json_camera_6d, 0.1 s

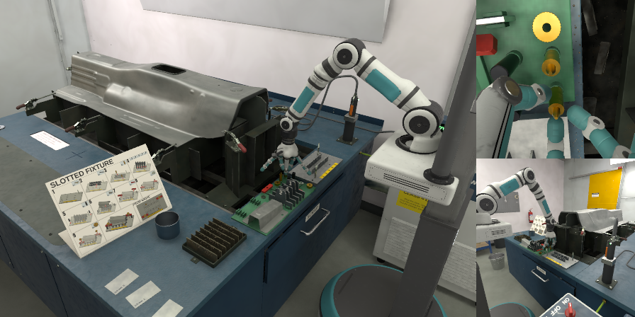R 232 55 1773, 0 87 50, 14 -49 86, 24, tips 0 -20 146, 112 -36 129, 12 17 146, -12 16 146, -110 -36 132. Base. Camera 996, 0 -87 -50
{"arm": {"position": [0.232, 0.055, 1.773], "rotation": [-0.990, -0.067, 0.121, 0.138, -0.492, 0.860], "gripper": 0.024, "thumb": [0.000, -0.020, 0.146], "index": [0.112, -0.036, 0.129], "middle": [0.012, 0.017, 0.146], "ring": [-0.012, 0.016, 0.146], "little": [-0.110, -0.036, 0.132]}, "base": [0.000, 0.000, 0.000]}

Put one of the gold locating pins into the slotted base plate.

{"arm": {"position": [0.231, 0.060, 1.776], "rotation": [-0.990, -0.068, 0.120, 0.138, -0.493, 0.859], "gripper": 0.024, "thumb": [0.000, -0.020, 0.146], "index": [0.112, -0.036, 0.129], "middle": [0.012, 0.017, 0.146], "ring": [-0.012, 0.016, 0.146], "little": [-0.112, -0.037, 0.129]}, "base": [0.000, 0.000, 0.000]}
